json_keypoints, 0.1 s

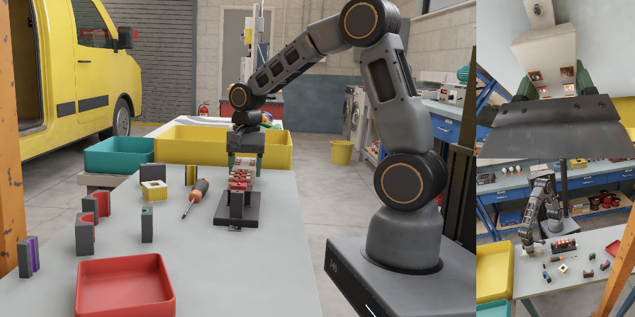R 329 -308 28, -1 1 -100, 97 -25 -1, 57. Base. Camera 535 723 298, -17 -96 -22, -98 17 4
{"arm": {"points": [329.5, -308.6, 147.7, 291.7, -298.2, 27.9, 366.1, -317.2, 27.4]}, "base": [0.0, 0.0, 0.000]}

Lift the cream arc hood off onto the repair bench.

{"arm": {"points": [330.2, -307.9, 135.6, 297.2, -298.9, 15.8, 362.2, -315.5, 15.4]}}
